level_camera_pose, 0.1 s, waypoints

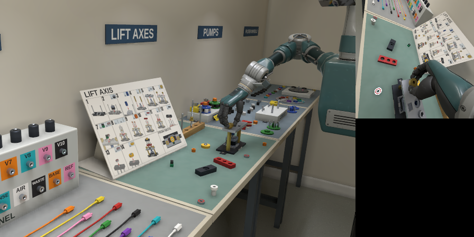R 226 385 1326, 1 100 1, -93 1 -36, 19, tips 15 31 124, 23 64 125, 6 65 125, -9 40 64, -21 39 57. Base. Camera 504, 1 27 96, 100 -5 0
R556596582501600501407501464019t500500500i500500500m500500500r500500500l500500500 B500500500

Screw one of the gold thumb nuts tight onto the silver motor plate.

R556597582501600501401501487004t500514496i499494498m500495498r500500497l501500499
